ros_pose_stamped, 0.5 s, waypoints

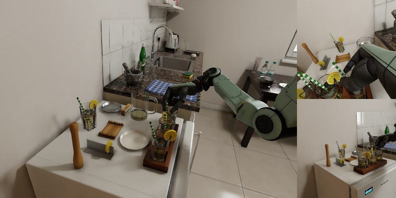R 480 -223 145, 19 74 -64, 96 -27 -2, 6, tips 19 38 149, 21 74 151, 8 53 88, -13 49 79. Camera 407 459 527, 22 -87 -45, -95 -29 9
pose: {position: {x: 0.4798, y: -0.2225, z: 0.1453}, orientation: {x: -0.724, y: -0.545, z: -0.330, w: 0.264}}
gripper: {position: 0.0060}
thumb: {thumb_x: 0.0194, thumb_y: 0.0384, thumb_z: 0.1488}
index: {index_x: 0.0208, index_y: 0.0739, index_z: 0.1508}
middle: {middle_x: 0.0082, middle_y: 0.0531, middle_z: 0.0883}
ring: {ring_x: -0.0134, ring_y: 0.0485, ring_z: 0.0794}

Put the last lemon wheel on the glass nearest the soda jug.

pose: {position: {x: 0.4730, y: -0.2496, z: 0.1787}, orientation: {x: -0.728, y: -0.547, z: -0.322, w: 0.259}}
gripper: {position: 0.0057}
index: {index_x: 0.0206, index_y: 0.0736, index_z: 0.1506}
middle: {middle_x: 0.0082, middle_y: 0.0521, middle_z: 0.0893}
ring: {ring_x: -0.0135, ring_y: 0.0485, ring_z: 0.0789}
